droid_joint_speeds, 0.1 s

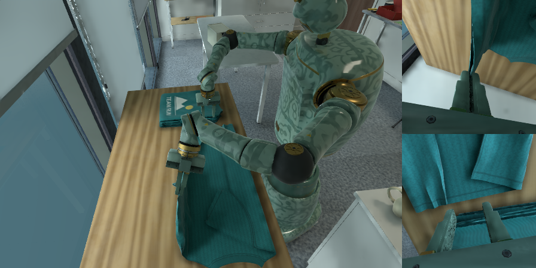R joints 96 28 -103 99 -120 91 -54, 473 -106 911, 0 1 -100, 99 14 0, 40. L joints 103 53 -100 96 99 -118 -7, 558 411 1017, 23 54 -81, -97 7 -23, 2. Torso joints 323. Base. Camera 456 806 1617, 5 -74 -68, -100 -3 -4

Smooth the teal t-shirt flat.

[0.00, 0.00, 0.00, -0.01, 0.00, 0.00, -0.01, 0.64, 0.08, 0.21, -0.17, 0.63, 0.01, -0.25, 0.81, 0.99, 0.000, 0.000, 0.000, 0.00]
